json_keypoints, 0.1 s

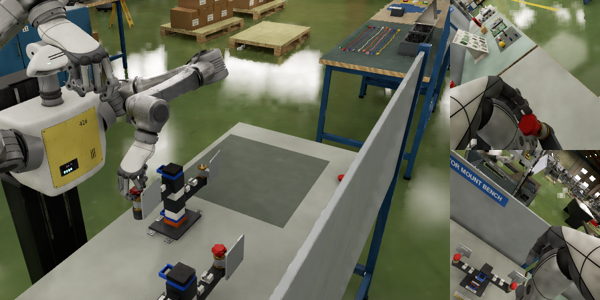R 563 -279 624, 0 -1 -100, 100 0 0, 22, tips 15 24 122, 17 78 123, 7 47 80, -11 43 71. L 444 -70 242, -1 16 -99, -2 99 16, 32, tips 15 -27 134, 26 -75 135, 7 -74 135, -11 -47 60. Base. Camera 1159 -796 940, -44 75 -50, 86 51 1
{"right": {"points": [562.7, -278.1, 744.3, 541.9, -278.7, 624.2, 584.3, -278.7, 624.4], "thumb": [15.3, 23.8, 122.3], "index": [17.3, 78.0, 123.3], "middle": [7.0, 46.7, 80.3], "ring": [-10.7, 43.3, 71.1]}, "left": {"points": [445.3, -88.5, 360.8, 444.1, -44.2, 246.3, 444.9, -95.2, 238.2], "thumb": [14.7, -27.0, 133.9], "index": [26.2, -75.3, 135.5], "middle": [7.1, -74.5, 135.4], "ring": [-10.7, -47.0, 60.2]}, "base": [0.0, 0.0, 0.000]}

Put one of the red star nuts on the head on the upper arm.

{"right": {"points": [562.9, -277.9, 744.4, 542.3, -278.6, 624.3, 584.3, -278.5, 624.5], "thumb": [15.7, 24.2, 122.4], "index": [17.4, 78.1, 123.3], "middle": [7.0, 46.5, 80.2], "ring": [-10.7, 43.5, 70.3]}, "left": {"points": [445.6, -88.5, 358.8, 444.4, -51.4, 243.2, 445.0, -88.1, 237.4], "thumb": [13.6, -51.6, 126.0], "index": [24.4, -62.3, 132.3], "middle": [5.9, -62.4, 131.3]}, "base": [-0.1, 0.1, 0.000]}
